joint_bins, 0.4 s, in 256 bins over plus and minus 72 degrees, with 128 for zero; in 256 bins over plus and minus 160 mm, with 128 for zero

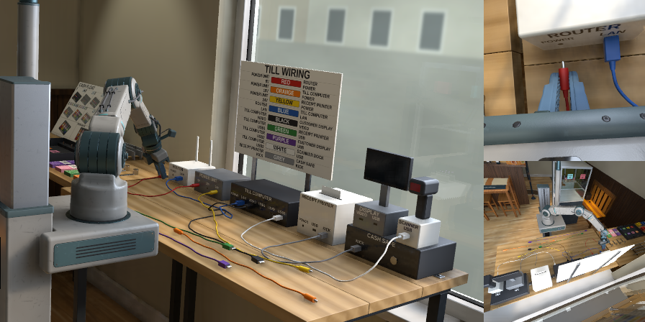R joints -56 66 -12 54 -9 35 60, 595 566 854, 46 16 -87, 3 -98 -17, 12. Torso joints 521. Base. Camera -694 -1531 1410, 61 77 -19, 79 -61 7

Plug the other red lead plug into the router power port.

129 129 128 125 128 129 127 0 128 128 128 128
